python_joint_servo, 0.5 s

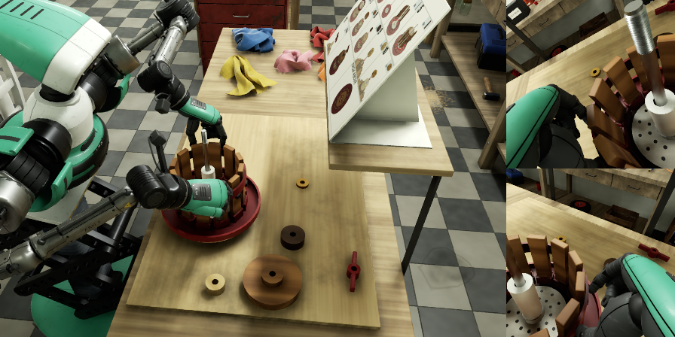R joints 138 81 -108 121 108 -54 36, 489 -190 149, -10 49 -87, 97 23 1, 26, tips 11 18 124, 15 76 125, 6 43 72, -10 41 64, -21 39 58. L joints 136 28 -94 120 82 -90 107, 448 -5 148, 3 -9 -100, -97 -23 -1, 27, tips 11 -18 124, 15 -76 125, 6 -43 72, -10 -41 65, -21 -39 58. Torso joints 153. Base. Camera 658 -841 826, -9 75 -66, 99 11 -1
right.servo_j([2.416, 1.420, -1.893, 2.111, 1.884, -0.941, 0.622])
right.gripper.move(0.026)
right.move_thumb(0.011, 0.018, 0.124)
right.move_index(0.015, 0.076, 0.125)
right.move_middle(0.006, 0.043, 0.072)
right.move_ring(-0.010, 0.041, 0.064)
right.move_little(-0.021, 0.039, 0.058)
left.servo_j([2.370, 0.487, -1.644, 2.102, 1.430, -1.577, 1.860])
left.gripper.move(0.027)
left.move_thumb(0.011, -0.018, 0.124)
left.move_index(0.015, -0.076, 0.125)
left.move_middle(0.006, -0.043, 0.072)
left.move_ring(-0.010, -0.041, 0.065)
left.move_little(-0.021, -0.039, 0.058)
torso.move(0.153)
base.move(0.000, 0.000, 0.000)

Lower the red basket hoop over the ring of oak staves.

right.servo_j([2.408, 1.431, -1.887, 2.093, 1.901, -0.951, 0.590])
right.gripper.move(0.027)
right.move_thumb(0.015, 0.018, 0.124)
right.move_index(0.015, 0.077, 0.125)
right.move_middle(0.006, 0.043, 0.074)
right.move_ring(-0.010, 0.041, 0.066)
right.move_little(-0.021, 0.039, 0.059)
left.servo_j([2.369, 0.515, -1.643, 2.125, 1.428, -1.578, 1.857])
left.move_thumb(0.016, -0.018, 0.125)
left.move_index(0.016, -0.076, 0.125)
left.move_middle(0.006, -0.043, 0.074)
left.move_ring(-0.010, -0.040, 0.066)
left.move_little(-0.021, -0.039, 0.060)
